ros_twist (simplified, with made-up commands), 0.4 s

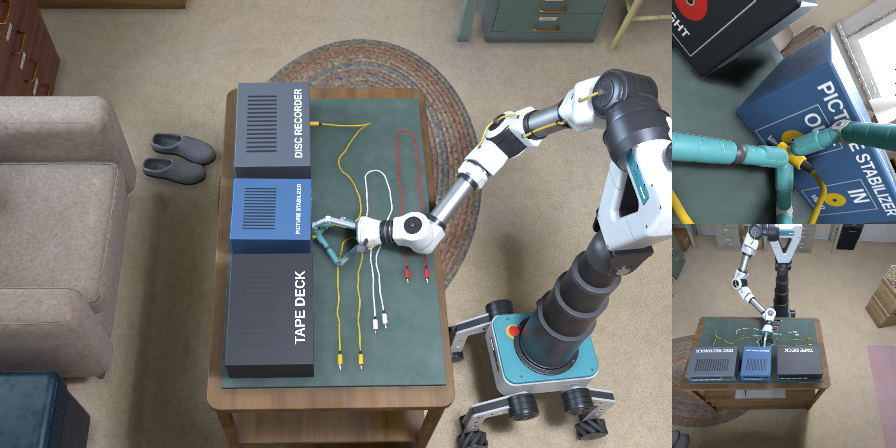R 707 -205 35, 92 -22 -32, -4 -87 48, 5, tips 0 -3 162, 12 6 168, -8 5 169. Base. Camera 778 775 1785, -7 -50 -86, -99 11 2

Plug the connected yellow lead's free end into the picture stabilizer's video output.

twist: {linear: {x: -0.078, y: 0.000, z: 0.000}, angular: {x: 0.02, y: 0.11, z: 0.01}}
gripper: {position: 0.000}
thumb: {thumb_x: 0.000, thumb_y: -0.003, thumb_z: 0.001}
index: {index_x: 0.004, index_y: 0.002, index_z: 0.002}
middle: {middle_x: -0.004, middle_y: 0.004, middle_z: 0.003}
cmd_vel: {linear: {x: 0.000, y: 0.000}, angular: {z: 0.000}}
